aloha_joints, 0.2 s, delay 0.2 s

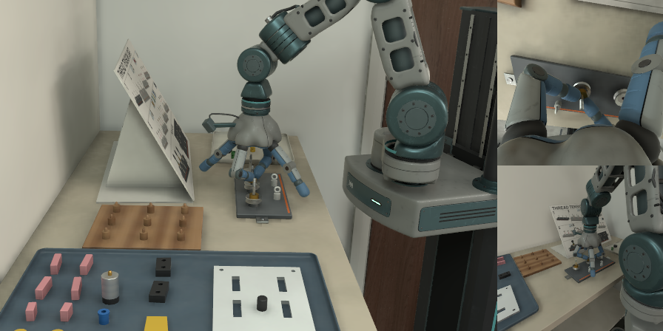R joints -61 97 13 123 0 44 106, 399 -41 25, 0 0 -100, -79 -62 0, 9, tips 0 -12 127, 125 0 137, 0 15 129, -122 0 139. Torso joints 548. Base. Camera 873 1170 504, -34 -89 -32, -94 34 4
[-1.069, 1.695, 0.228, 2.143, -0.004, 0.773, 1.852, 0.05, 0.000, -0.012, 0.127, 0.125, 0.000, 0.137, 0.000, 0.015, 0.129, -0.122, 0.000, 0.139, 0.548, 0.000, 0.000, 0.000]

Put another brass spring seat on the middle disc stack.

[-1.067, 1.693, 0.243, 2.149, -0.004, 0.752, 1.853, 0.00, 0.000, -0.009, 0.124, 0.126, 0.000, 0.137, 0.000, 0.010, 0.125, -0.122, 0.000, 0.139, 0.548, 0.000, 0.000, 0.000]
